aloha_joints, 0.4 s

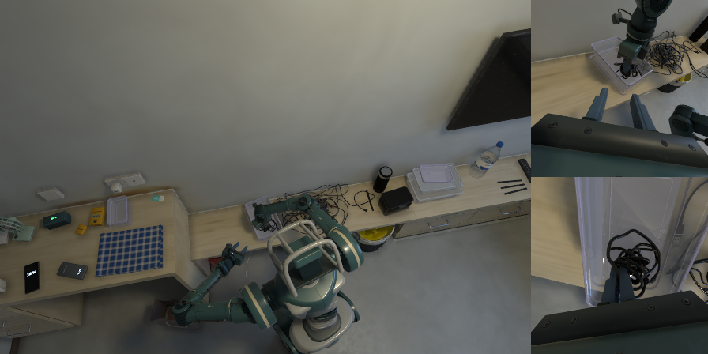R joints 73 4 -119 53 94 -56 44, 510 -48 68, 0 0 -100, 14 -99 0, 4. L joints 65 60 -108 113 19 -7 44, 428 126 190, 44 -69 -58, -84 -54 0, 40. Torso joints 250. Base. Camera -240 236 1998, 46 -21 -86, -52 -85 -7
[1.137, 1.046, -1.885, 1.964, 0.325, -0.125, 0.771, 0.36, 1.270, 0.069, -2.078, 0.926, 1.639, -0.976, 0.770, 0.04, 0.250, 0.000, 0.000, 0.000]

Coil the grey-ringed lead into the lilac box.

[1.139, 1.043, -1.888, 1.960, 0.328, -0.123, 0.772, 0.36, 1.193, 0.093, -2.084, 0.907, 1.587, -0.925, 0.427, 0.13, 0.250, 0.000, 0.000, 0.000]
